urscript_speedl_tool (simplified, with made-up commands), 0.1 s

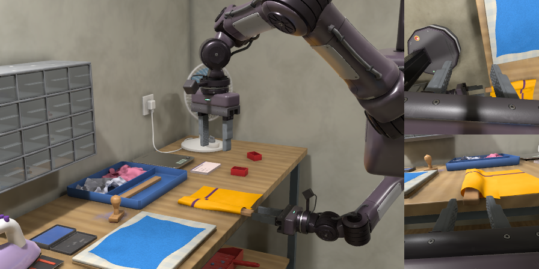R 168 573 1315, -90 0 44, 44 0 90, 44. L 29 283 1059, 1 100 0, -73 1 68, 59. Base. Camera 1405, 0 24 97, 100 1 0

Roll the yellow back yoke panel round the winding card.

right: speedl(in_tool([-0.007, 0.000, 0.001, 0.00, 0.00, 0.00]), a=5)
right: rq_move(153)
left: speedl(in_tool([0.000, 0.000, 0.000, 0.00, 0.00, 0.00]), a=5)
left: rq_move(118)
set_base([0.000, 0.000, 0.00])
